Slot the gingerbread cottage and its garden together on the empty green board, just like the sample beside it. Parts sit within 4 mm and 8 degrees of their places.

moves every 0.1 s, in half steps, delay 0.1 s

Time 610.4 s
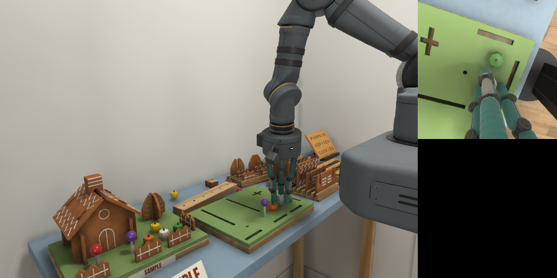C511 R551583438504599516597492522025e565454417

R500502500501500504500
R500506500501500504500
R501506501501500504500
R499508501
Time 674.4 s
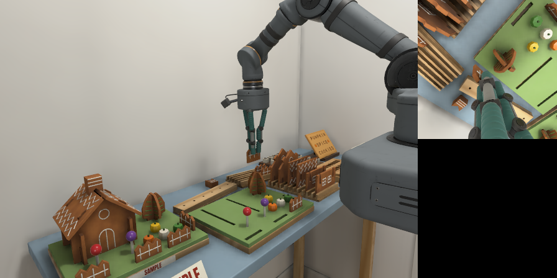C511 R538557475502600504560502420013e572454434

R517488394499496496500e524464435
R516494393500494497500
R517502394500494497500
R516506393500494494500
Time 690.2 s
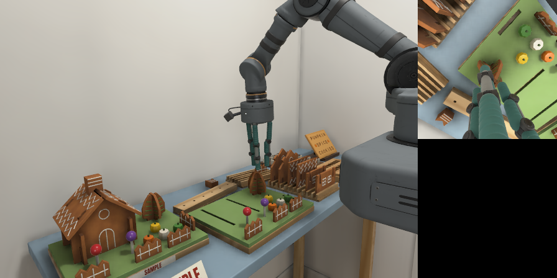C511 R542566469505600504561500421032e570454432

R521516602503504500500
R521518602504504499500e503550555
R521522602503504497500
R521522599503504497500
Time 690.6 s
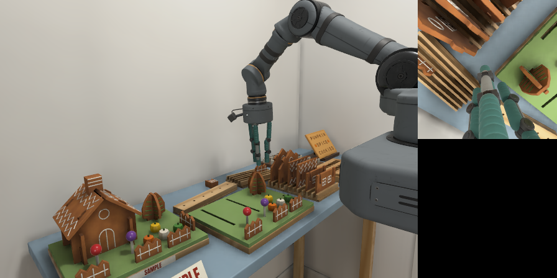C511 R546570490506600504559500419032e570463445

R518522602504504499500
R518522599504504499500
R518524596504504499500
R514522578504502499500
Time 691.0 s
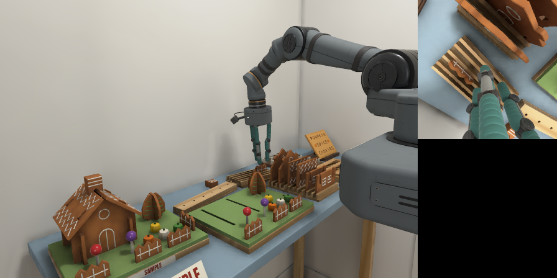C511 R551575512508600505556499417032e569476457

R509520552
R502510525
R500502508
hold
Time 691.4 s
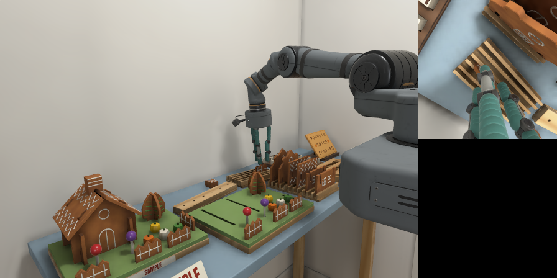C511 R553578521508600505555500417032e568488464

hold
R501508501
R501516501
R501522501500502500500
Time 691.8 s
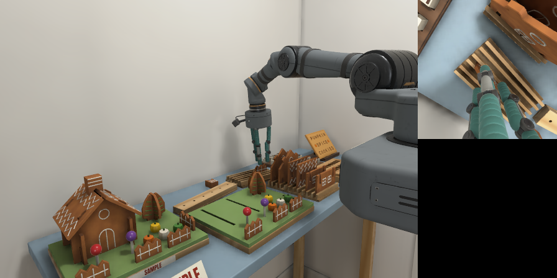C511 R553578521508599506556501417032e568488464

R501524501
R501526501
R501524501
R501514501
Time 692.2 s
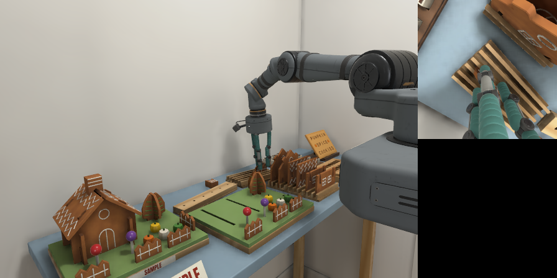C511 R554584521509599506555500416032e567492464

hold
hold
R500500500500500500476
hold
hold
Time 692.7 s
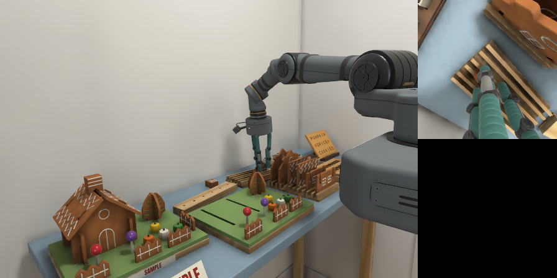C511 R554585521508599506555501416032e567493464

hold
hold
hold
hold
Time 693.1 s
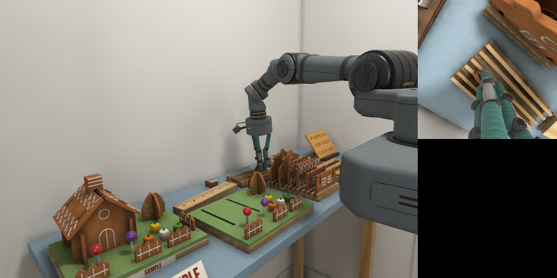C511 R554585521509599506555501416013e567493464

R500500500500500500495
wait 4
R500474500
R500444497500498500500
R503416486500490500500
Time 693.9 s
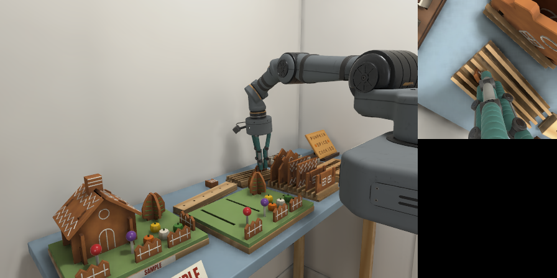C511 R554584522509599506555501416013e567492464

R505410470497480500500
R506426458497472500500e523426472
R506448449494466500500
R508464445494462500500
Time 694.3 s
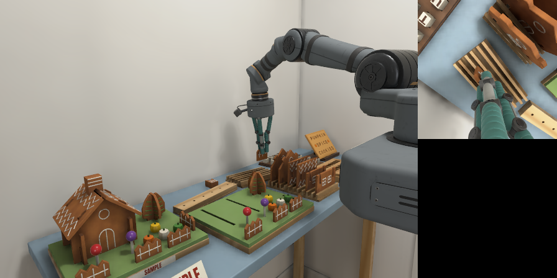C511 R554566517507599507565501424013e571475459

R508470448494460500500
R506472446494460500500
R506472446494462500500
R508474448496462501500
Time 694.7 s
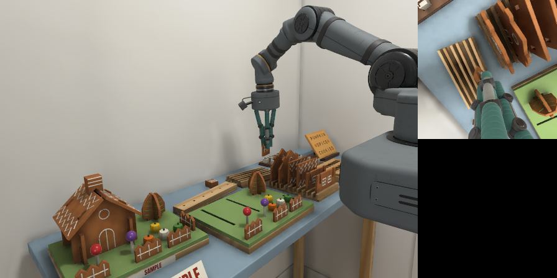C511 R556559505506600507584499446013e576463451

R508478448496462501500
R508486448494462500500
R506492446494460500500
R508500448496462499500
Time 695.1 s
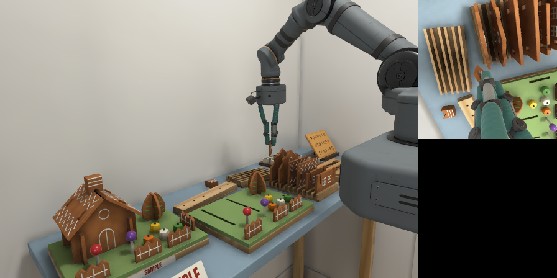C511 R557555494503600505596498472013e581455443

R508506448497462500500
R506512446496462501500
R506518446496460501500
R508528448494462500500
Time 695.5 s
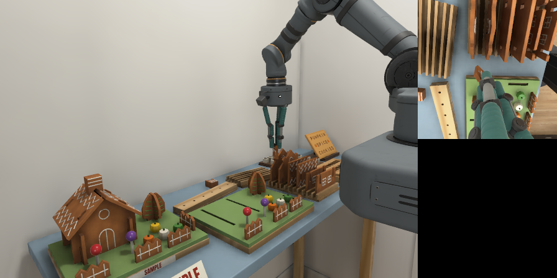C511 R559556483502600504600498501013e584450437

R508534448496462499500
R508538445497462500500
R508540445496462501500
R508540445496460501500e504512487
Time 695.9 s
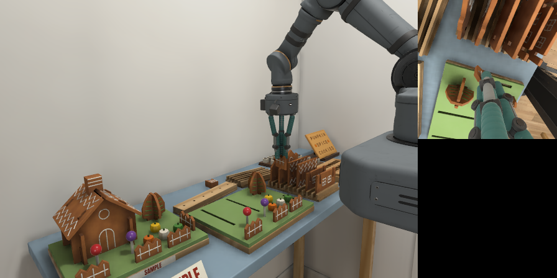C511 R560562471501600502595498530013e585449433

R506540449496462501500
R508540451497462500500
R508542451497464500500
R505540462497472500500
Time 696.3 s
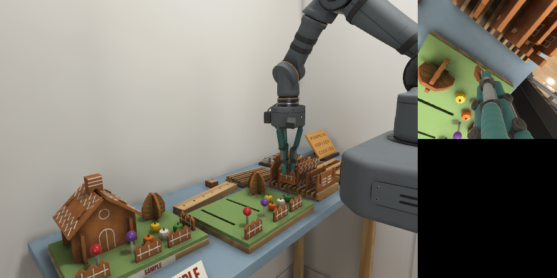C511 R562570461500600500585499553013e585451431

R505536473497482500500
R503524486499492501500
hold
hold
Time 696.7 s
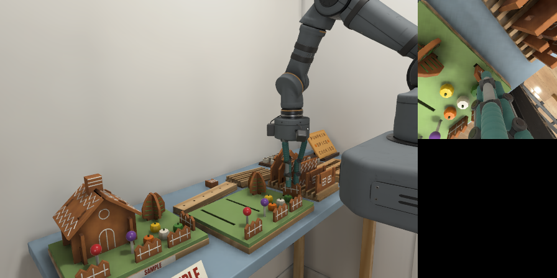C511 R563579454500600499573500568013e583454431

hold
R500502500499498499500
R500506503497498497500
R499508504
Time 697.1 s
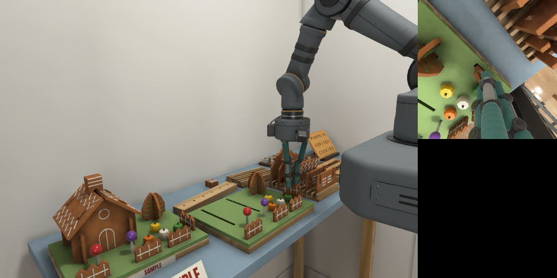C511 R563579454500600499573501568013e583454431

R496508504
R494508506501500501500
R494506506503500503500
R497506503507500507500
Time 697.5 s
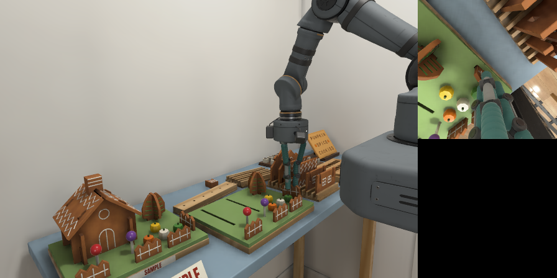C511 R563580454501600498573501568013e581456433

R501508499511500511500
R503516497513500510500
R503522497510500507500
R501518499
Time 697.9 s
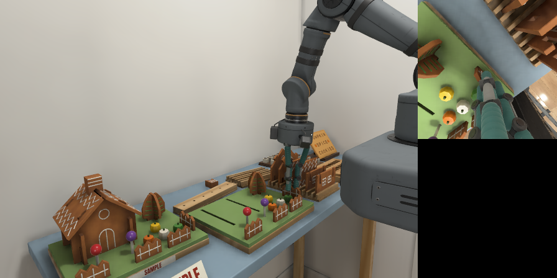C511 R563582454495600504573501568013e584455430

hold
hold
R500516500
R501516501499502499500
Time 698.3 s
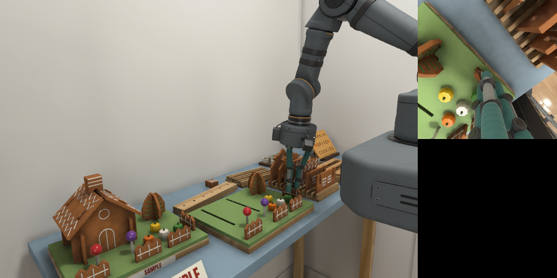C511 R563582454493600507573500569013e585455429

hold
hold
R500508500
R500502500499500499510
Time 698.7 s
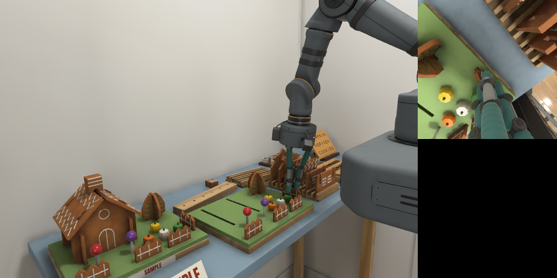C511 R563582454493600507573500568013e585455430

R500500500
hold
hold
hold
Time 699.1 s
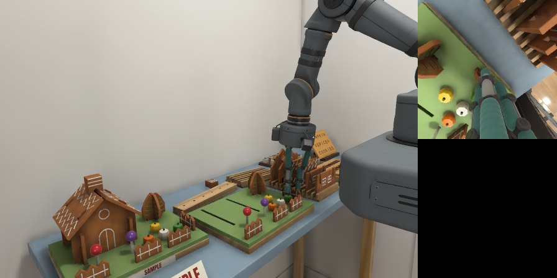C511 R563582454494600506573500568023e585455430

hold
R503478500500498500500
R508456500500494500509
R515452504500484500500
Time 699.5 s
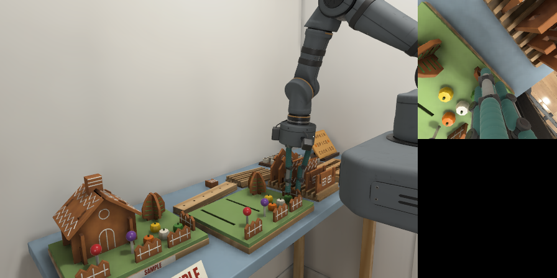C511 R563581454494600506573500569023e585454429

R522462509499474499500
R527472513500468497500
R527476516500464497500
R527478516500464497500
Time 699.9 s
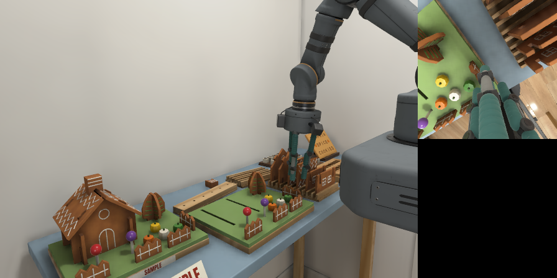C511 R568572455493600505560500580032e592448426

R527480516500464497500
R527482516500464497500
R528482517499464496500
R528486517499464496500
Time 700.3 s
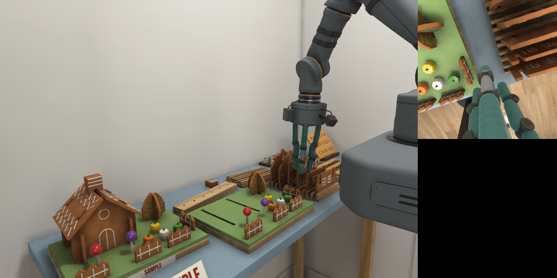C511 R573567459494600503536499593032e597446426

R525488517500464497500
R527490516500464497500
R527494516500464497500
R527498516500464497500
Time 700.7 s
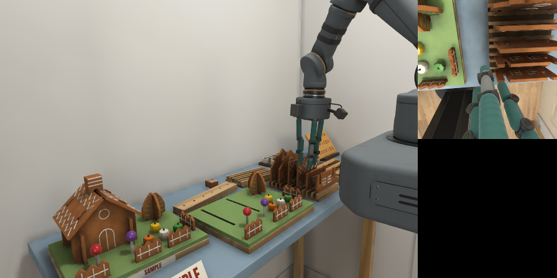C511 R579564462496600501510499599032e600445427

R527500516500464497500
R528502517500464497500
R527506516500462497500
R527508516500464497500
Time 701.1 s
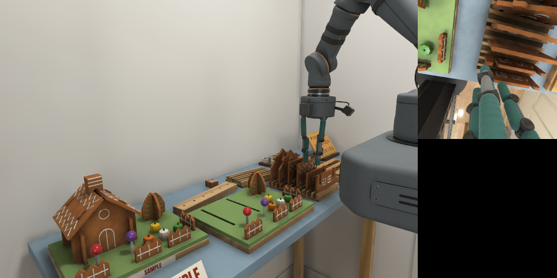C511 R585564466497600500483499599032e603446429

R525510517501464499500
R527512516501464499500
R527512516500464497500
R528510517500464497500
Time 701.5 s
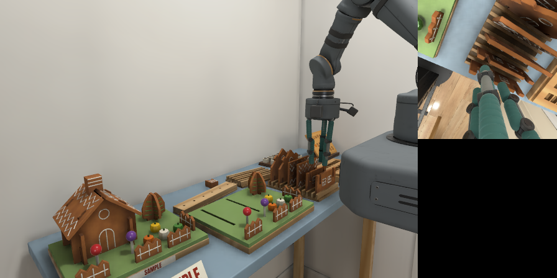C511 R591566469498600500457500590032e605448432

R525512517500466497500
R520514512501474499500e511516506
R514514509501482499500
hold
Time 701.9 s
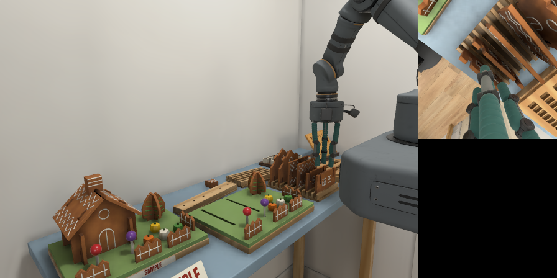C511 R596569472500600499438501578032e608451435

hold
R500500500500500500500
R500500500
hold
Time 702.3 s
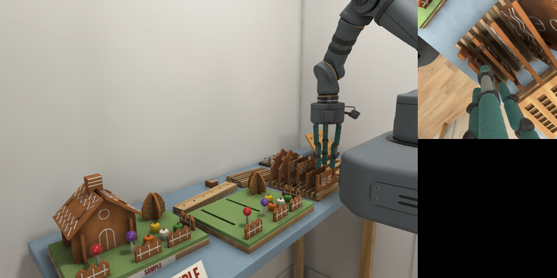C511 R597570473500600499433501575032e608452435

R500502500
R500510500
R499518499
R499528501
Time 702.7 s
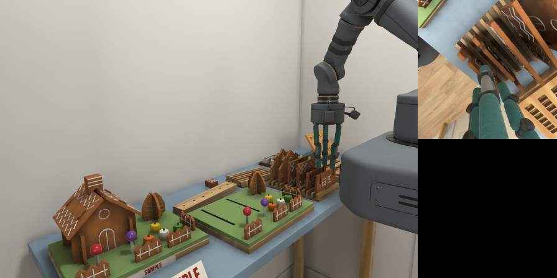C511 R597571473500600499434501575032e608452436

R499534501
R500536500
R500532500
R501520499
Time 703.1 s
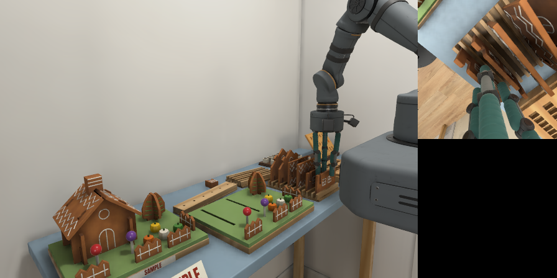C511 R597577473500600499434501575032e607456439

hold
hold
R500500500500500500476
hold
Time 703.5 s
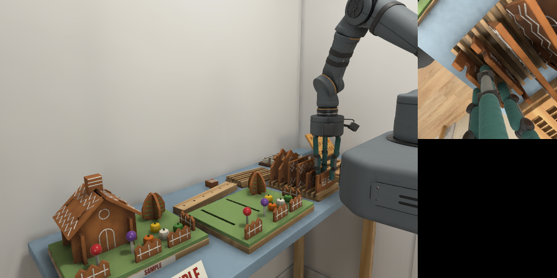C511 R597580473500600499434501575032e607458440

hold
hold
hold
hold
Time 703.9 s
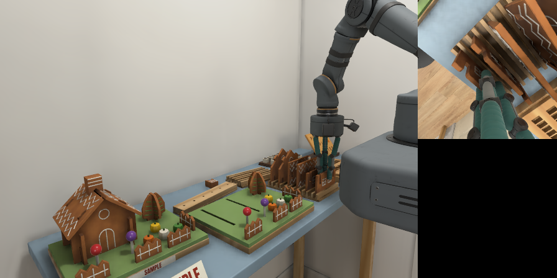C511 R597580473500600499434501575014e607458440

hold
R500498500500500500495
hold
hold
